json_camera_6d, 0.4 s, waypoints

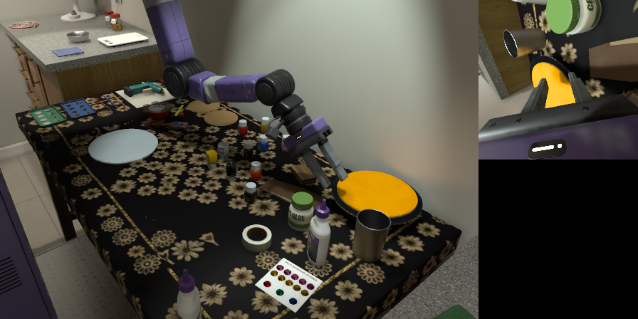R 227 46 937, 54 84 1, -56 36 75, 43. Camera 618, 0 -85 -53
{"arm": {"position": [0.227, 0.046, 0.937], "rotation": [-0.628, 0.408, -0.663, -0.559, 0.356, 0.749], "gripper": 0.043}}

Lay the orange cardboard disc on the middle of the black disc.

{"arm": {"position": [0.223, 0.036, 0.935], "rotation": [-0.628, 0.409, -0.663, -0.559, 0.355, 0.749], "gripper": 0.043}}
